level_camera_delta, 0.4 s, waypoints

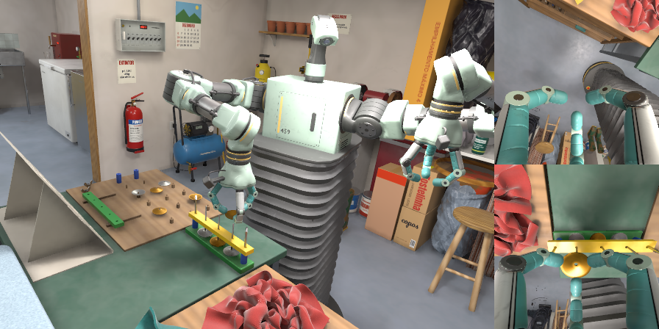R 1 453 801, 0 100 0, -23 0 97, 38, tips 0 -29 133, 23 12 133, -23 12 132. L 423 292 726, 0 100 0, -99 0 -11, 31, tips 0 23 132, 20 -12 133, -20 -12 133. Base. Camera 1410, 3 36 93, 100 -8 0

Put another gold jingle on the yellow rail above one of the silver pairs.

R501528502500500500485t500502499i496498498m505497498 L500500500501500501501t500501500i500500499m500500499 B500501500
